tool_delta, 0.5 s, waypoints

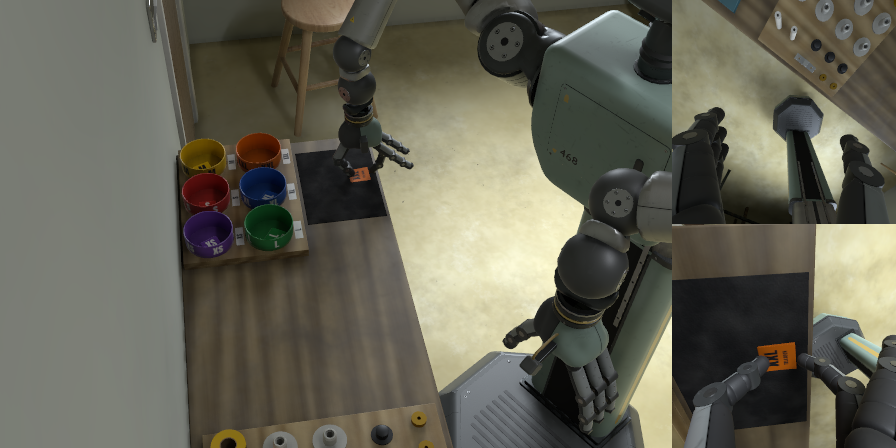R 61 1331 1367, 7 100 0, 98 -7 17, 31, tips 0 -26 144, 23 103 129, 0 23 146, -23 101 131. L 293 989 622, 0 100 0, -65 0 76, 126, tips 0 76 145, 23 -74 147, 0 -74 147, -23 -74 147. Base. Camera 2172, 0 74 67, 100 0 0

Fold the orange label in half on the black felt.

R500502494499500500503t500499501i500500500m500502501r500501499 L500500500500500500500 B500500500
